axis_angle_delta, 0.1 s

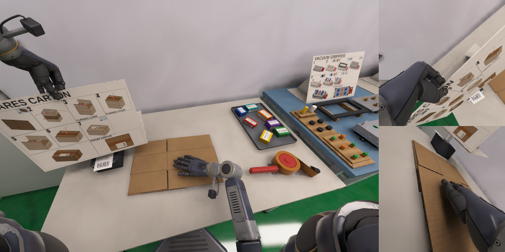R 394 -30 735, 12 19 -97, 47 85 23, 31, tips 56 104 74, 27 145 96, 4 155 99, -18 145 97, -40 122 85. L 507 403 1153, -28 -3 -96, -95 -11 28, 0, tips 16 -40 124, 21 -53 125, 5 -51 123, -12 -48 121, -28 -50 109. Base. Head -3 47. Camera 112 -2 1405, 68 -4 -73, -5 -100 0

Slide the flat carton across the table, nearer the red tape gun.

right position: -3.7 -0.9 -0.7; rotation: -0.73 0.61 0.31 3.1; gripper: 1.6; thumb: 0.0 0.0 0.0; index: 0.0 -0.5 0.5; middle: 0.4 -1.2 1.2; ring: 0.1 -0.4 0.4
left position: 0.0 0.0 0.1; rotation: 0.98 0.15 0.08 0.1; gripper: 0.0; thumb: 0.0 -2.6 -1.2; index: -0.3 2.4 -1.3; middle: 0.0 0.6 -0.3; ring: 0.0 0.2 -0.1; little: 0.0 -0.1 0.0
base: 0.0 0.0 0.0
